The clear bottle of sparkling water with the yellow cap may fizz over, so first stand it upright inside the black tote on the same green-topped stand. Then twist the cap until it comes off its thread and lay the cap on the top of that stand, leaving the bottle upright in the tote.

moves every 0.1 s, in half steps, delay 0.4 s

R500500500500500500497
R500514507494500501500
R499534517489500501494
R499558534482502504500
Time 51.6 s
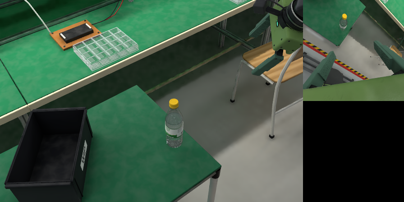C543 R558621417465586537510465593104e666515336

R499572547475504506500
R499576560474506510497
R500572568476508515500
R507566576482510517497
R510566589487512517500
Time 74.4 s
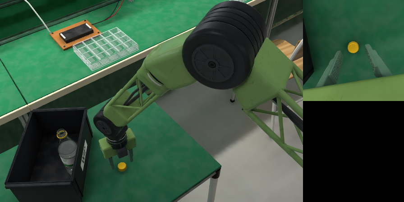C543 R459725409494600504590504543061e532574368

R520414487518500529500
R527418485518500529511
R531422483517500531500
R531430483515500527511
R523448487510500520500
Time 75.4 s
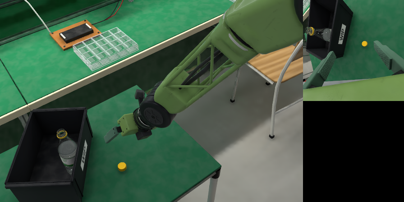C543 R467683405447580529580535549104e564542350

hold
hold
R497500500
hold
R498500499
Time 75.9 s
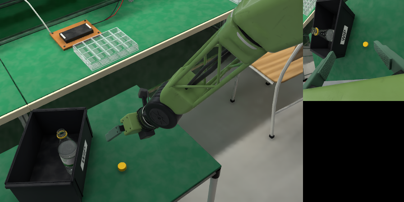C543 R468682404446579530580535549104e564542350

hold
hold
hold
hold
hold
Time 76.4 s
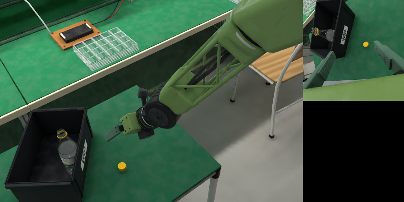C543 R467682404446579530580535549104e564542350

hold
hold
hold
hold
hold
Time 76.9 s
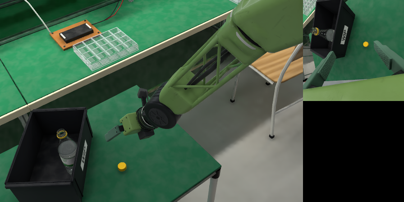C543 R467682404446579530580535549104e564542350

hold
hold
hold
hold
hold
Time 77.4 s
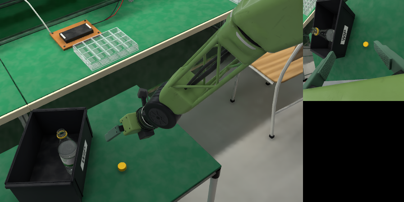C543 R467682404446579530580535549104e564542350

hold
hold
hold
